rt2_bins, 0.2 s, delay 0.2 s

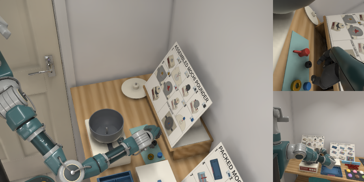R 595 -365 75, 35 -11 -93, 61 78 14, 21, tips 15 21 124, 16 72 125, 6 44 74, -10 41 66, -22 39 60. Base. Camera -43 -1171 1449, 39 58 -71, 85 -53 3

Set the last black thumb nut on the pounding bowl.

0 131 131 127 123 126 132 198 128 128 128 128 128 128 128 128 128 128 128 128 128 128 128 128 128 128
